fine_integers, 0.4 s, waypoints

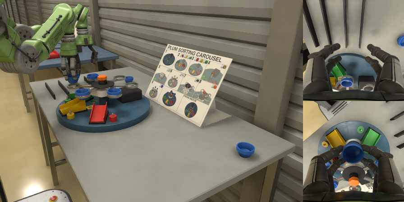R 311 17 172, 0 0 -100, 50 87 0, 41, tips 18 -30 146, 18 26 146, -18 25 145, -18 -28 146. L 449 259 164, 0 0 -100, 100 0 0, 66, tips 18 41 147, 18 -40 146, -18 -40 146, -18 41 147. Base. Camera 52 -1068 489, 49 78 -39, 85 -53 0
31147,1724,17164,-8147,-30316,-3,4094,1837,-3050,14563,1842,2644,14602,-1842,2490,14535,-1842,-2816,14621,44945,25922,16397,22194,22208,2,6556,1845,4112,14659,1842,-4044,14639,-1842,-4029,14610,-1842,4102,14659,0,0,0

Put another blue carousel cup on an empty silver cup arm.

31246,1670,16671,-8135,-30309,-17,2628,1811,-2342,14395,1842,1172,14190,-1842,1178,14145,-1842,-1140,14163,44940,25928,16398,22199,22212,8,6547,1845,4151,14661,1842,-4061,14641,-1842,-4037,14612,-1842,4135,14661,14,2,1
